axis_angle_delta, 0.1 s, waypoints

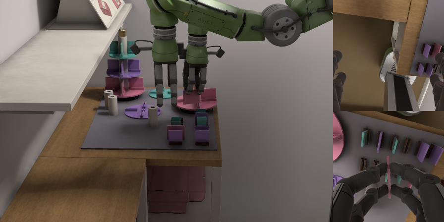R 410 30 144, 6 4 -100, -45 90 1, 0, tips 18 -7 146, 18 8 147, -18 8 146, -18 -6 146. L 430 302 232, 0 0 -100, 30 -95 0, 126, tips 18 74 147, 18 -74 147, -18 -74 147, -18 74 147. Base. Camera 88 1607 721, 23 -90 -37, -97 -25 -1

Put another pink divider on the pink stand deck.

right position: 7.6 -9.0 2.8; rotation: -0.03 0.04 1.00 25.1; thumb: 0.0 1.3 -0.6; index: 0.0 -2.1 -1.1; middle: 0.0 -1.8 -0.9; ring: 0.0 1.7 -0.9
left position: 0.0 -0.1 0.0; rotation: 0.85 -0.40 -0.34 0.4
base: 0.0 0.0 0.0
